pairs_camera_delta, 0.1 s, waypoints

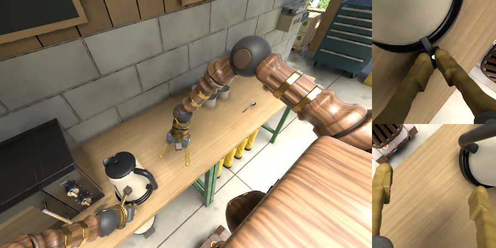R -48 146 710, -17 89 42, -96 -25 14, 100. L -225 349 700, 7 28 96, 100 -1 -7, 5. Camera 793, -6 -68 -73

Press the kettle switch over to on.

R: position x=+1 y=+0 z=-1 rotation rx=+0.2 ry=+0.0 rz=+0.0 | L: position x=+0 y=-22 z=-89 rotation rx=-0.1 ry=-0.1 rz=-0.6 grip=+67
